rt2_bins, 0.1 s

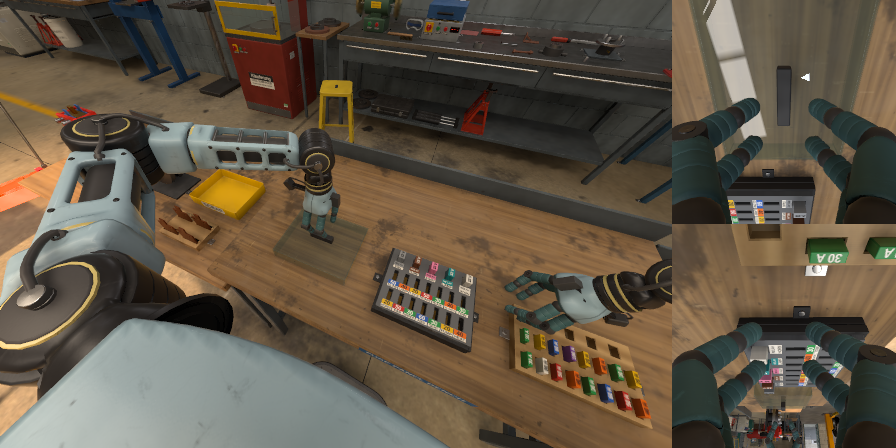R 449 -236 97, -2 46 -89, -100 -6 -1, 34, tips 19 -25 131, 19 25 131, -19 24 131, -19 -24 131. L 424 240 113, 0 0 -100, 100 6 0, 38, tips 19 27 131, 19 -27 131, -19 -27 131, -19 27 131. Base. Camera 119 35 586, 54 29 -79, 47 -88 0

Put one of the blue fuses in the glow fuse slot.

0 123 112 127 128 128 128 178 128 128 128 128 128 128 128 128 128 128 128 128 128 128 128 128 128 128 169 128 128 128 128 128 128 128 128 128 128 128 128 128 128 128
